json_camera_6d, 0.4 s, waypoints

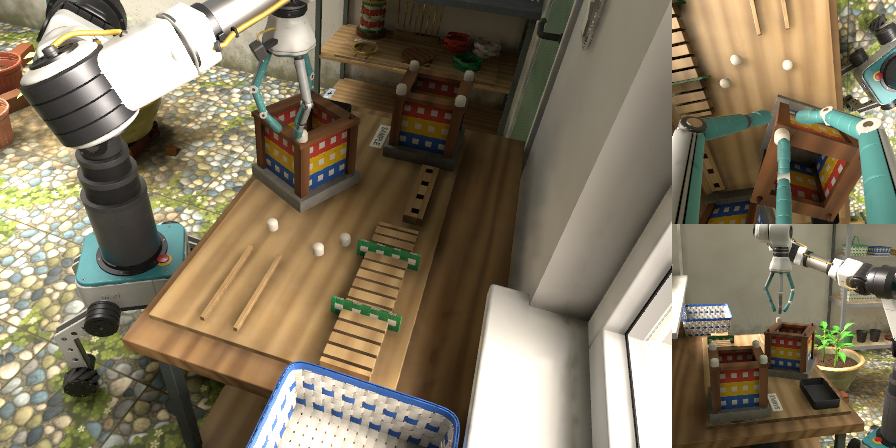R -81 -176 921, -4 74 67, -50 -59 63, 32, tips 0 -23 200, 19 11 199, -19 11 200. Base. Camera 1481, 5 -75 -67
{"arm": {"position": [-0.081, -0.176, 0.921], "rotation": [-0.862, 0.315, -0.396, -0.505, -0.591, 0.629], "gripper": 0.032, "thumb": [0.000, -0.023, 0.200], "index": [0.019, 0.011, 0.199], "middle": [-0.019, 0.011, 0.200]}, "base": [0.000, 0.000, 0.000]}

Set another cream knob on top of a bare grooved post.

{"arm": {"position": [-0.122, -0.064, 0.953], "rotation": [-0.862, 0.314, -0.398, -0.505, -0.591, 0.628], "gripper": 0.034, "thumb": [0.000, -0.024, 0.199], "index": [0.021, 0.012, 0.200], "middle": [-0.020, 0.011, 0.200]}, "base": [0.000, 0.000, 0.000]}
